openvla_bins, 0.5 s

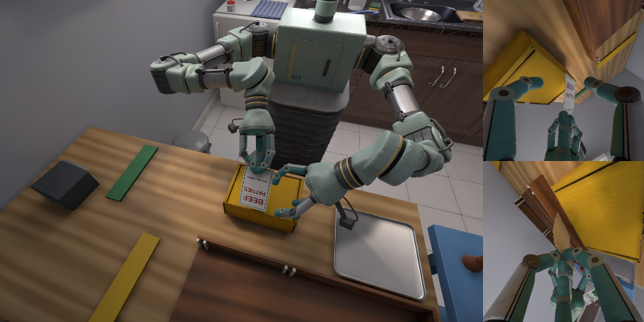R 43 20 560, 2 100 0, 95 -2 31, 0, tips 0 -6 146, 7 4 146, -6 3 146. L 106 92 529, -63 41 66, -38 57 -72, 73, tips 0 45 146, 39 -22 146, -39 -22 146. Base. Camera 630, 0 -61 -79

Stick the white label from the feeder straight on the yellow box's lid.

132 129 127 128 128 128 5 128 128 128 128 128 128 128 128 128 128 128 128 128 128 128 132 128 128 128 128 128 128 128 128 128 128 128 128
